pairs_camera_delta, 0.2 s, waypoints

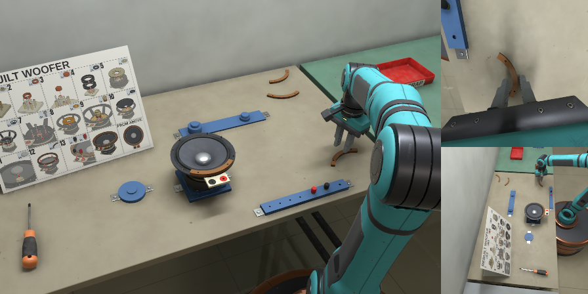R 354 -5 1328, -3 75 66, -62 -53 58, 24. Camera 901, 3 -75 -66

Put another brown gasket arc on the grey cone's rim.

position x=-1 y=+15 z=+11 rotation rx=+0.0 ry=+0.0 rz=+0.0
